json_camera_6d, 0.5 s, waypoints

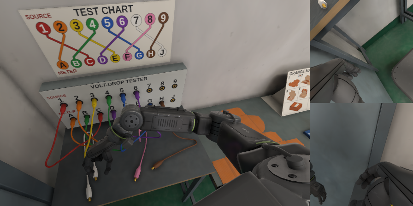R -174 215 460, -5 97 23, -99 -2 -15, 29, tips 12 18 105, 20 60 105, 6 61 105, -8 34 55, -18 32 50. L -232 614 496, 9 88 46, 37 40 -84, 81, tips 13 10 103, 18 -89 104, 3 -90 105, -11 -90 102, -24 -88 86. Base. Head -26 47. Camera 1574, 0 -68 -73
{"right": {"position": [-0.174, 0.215, 0.460], "rotation": [0.138, 0.232, -0.963, -0.989, -0.020, -0.146], "gripper": 0.029, "thumb": [0.012, 0.018, 0.105], "index": [0.020, 0.060, 0.105], "middle": [0.006, 0.061, 0.105], "ring": [-0.008, 0.034, 0.055], "little": [-0.018, 0.032, 0.050]}, "left": {"position": [-0.232, 0.614, 0.496], "rotation": [0.924, -0.244, 0.294, 0.372, 0.397, -0.839], "gripper": 0.081, "thumb": [0.013, 0.010, 0.103], "index": [0.018, -0.089, 0.104], "middle": [0.003, -0.090, 0.105], "ring": [-0.011, -0.090, 0.102], "little": [-0.024, -0.088, 0.086]}, "base": [0.000, 0.000, 0.000], "head": [-0.449, 0.820]}

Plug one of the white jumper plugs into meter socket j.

{"right": {"position": [-0.269, 0.335, 0.587], "rotation": [0.441, 0.345, -0.829, -0.897, 0.127, -0.424], "gripper": 0.030, "thumb": [0.012, 0.018, 0.105], "index": [0.020, 0.060, 0.105], "middle": [0.005, 0.060, 0.105], "ring": [-0.008, 0.034, 0.055], "little": [-0.018, 0.033, 0.049]}, "left": {"position": [-0.233, 0.614, 0.496], "rotation": [0.924, -0.244, 0.294, 0.372, 0.397, -0.839], "gripper": 0.081, "thumb": [0.013, 0.010, 0.103], "index": [0.018, -0.089, 0.104], "middle": [0.003, -0.090, 0.105], "ring": [-0.011, -0.090, 0.102], "little": [-0.024, -0.088, 0.086]}, "base": [0.000, 0.000, 0.000], "head": [-0.448, 0.820]}
